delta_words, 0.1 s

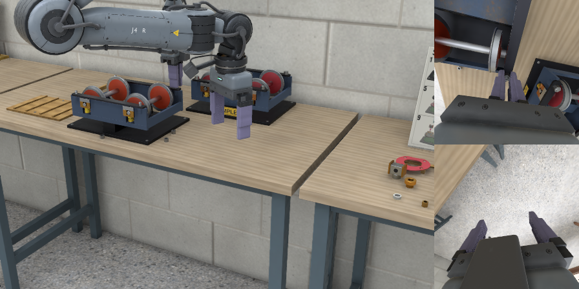R 27 428 1118, 0 100 0, 51 0 -86, 94. L -134 508 1709, 0 100 -1, 46 1 89, 12. Base. Camera 638, 0 39 92, 100 0 0

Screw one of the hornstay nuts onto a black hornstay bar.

R right 0 L near 1 cw 26 close 3
